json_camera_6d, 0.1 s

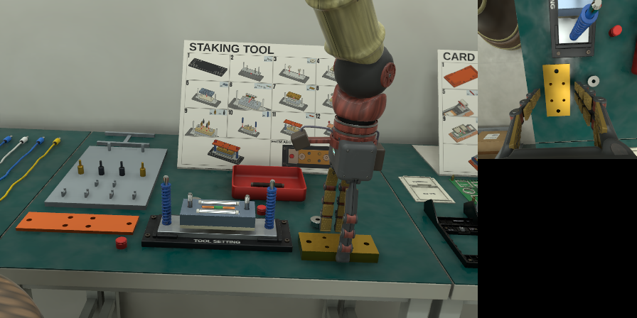R 164 127 783, -5 92 40, 1 -40 92, 78. Camera 1246, 4 -92 -39
{"arm": {"position": [0.164, 0.127, 0.783], "rotation": [-0.999, -0.047, -0.011, 0.009, -0.395, 0.919], "gripper": 0.078}}

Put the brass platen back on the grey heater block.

{"arm": {"position": [0.163, 0.133, 0.785], "rotation": [-0.999, -0.045, -0.010, 0.009, -0.397, 0.918], "gripper": 0.078}}
